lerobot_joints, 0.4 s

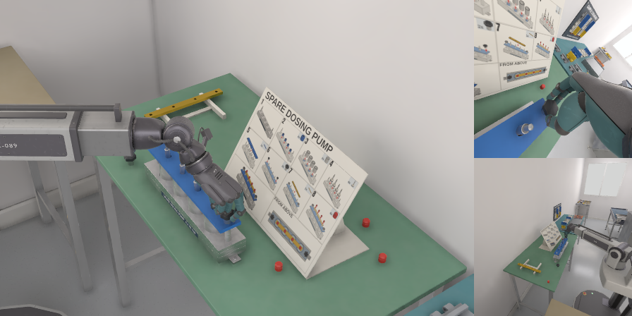R joints 30 89 93 -21 -57 37, 619 -373 137, 1 0 -100, 50 -87 1, 25, tips 9 26 121, 25 66 123, 6 68 122, -8 28 64, -16 31 56. Torso joints 694. Base. Camera 86 -1389 1220, 38 68 -63, 87 -49 -1
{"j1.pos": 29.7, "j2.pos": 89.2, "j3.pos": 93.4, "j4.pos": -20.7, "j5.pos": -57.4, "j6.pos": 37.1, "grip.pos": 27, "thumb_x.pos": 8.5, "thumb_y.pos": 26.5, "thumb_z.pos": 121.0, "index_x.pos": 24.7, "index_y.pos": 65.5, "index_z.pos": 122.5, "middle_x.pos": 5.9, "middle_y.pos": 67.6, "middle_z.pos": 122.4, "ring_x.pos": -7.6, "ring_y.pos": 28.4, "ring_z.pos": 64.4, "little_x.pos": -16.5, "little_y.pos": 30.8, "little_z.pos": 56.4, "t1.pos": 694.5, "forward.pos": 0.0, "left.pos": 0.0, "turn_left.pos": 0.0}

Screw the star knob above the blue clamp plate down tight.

{"j1.pos": 26.2, "j2.pos": 89.4, "j3.pos": 120.4, "j4.pos": -32.4, "j5.pos": -70.1, "j6.pos": 63.8, "grip.pos": 10, "thumb_x.pos": 26.3, "thumb_y.pos": 52.1, "thumb_z.pos": 110.6, "index_x.pos": 21.7, "index_y.pos": 51.9, "index_z.pos": 118.6, "middle_x.pos": 5.8, "middle_y.pos": 53.5, "middle_z.pos": 116.4, "ring_x.pos": -7.8, "ring_y.pos": 28.5, "ring_z.pos": 62.2, "little_x.pos": -16.6, "little_y.pos": 30.9, "little_z.pos": 57.6, "t1.pos": 694.6, "forward.pos": 0.2, "left.pos": 0.0, "turn_left.pos": 0.0}
